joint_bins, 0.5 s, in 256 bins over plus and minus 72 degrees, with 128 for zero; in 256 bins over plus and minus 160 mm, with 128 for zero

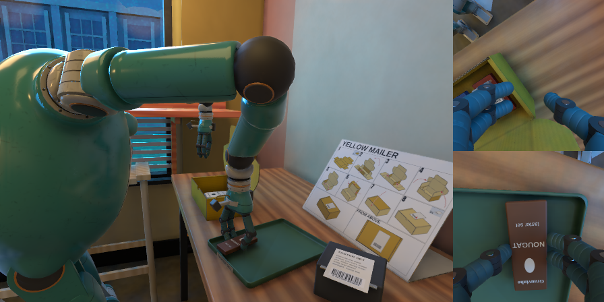R joints 85 78 -105 122 74 -54 -26, 351 -297 30, 1 0 -100, -3 100 0, 37, tips 0 -27 145, 12 27 146, -12 27 146. L joints 93 51 -78 92 92 -84 -81, 503 141 171, 0 1 -100, 78 63 1, 34, tips 0 26 145, 12 -25 146, -12 -25 146. Torso joints 472. Base. Camera -39 -792 401, 56 80 -20, 82 -57 3

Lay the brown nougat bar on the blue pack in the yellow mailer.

135 131 136 132 140 118 155 45 128 128 128 128 128 128 128 128 128 128 128 128 128 128 128 128 69 128 128 128 128 128 128 128 128 128 128 128 128 128
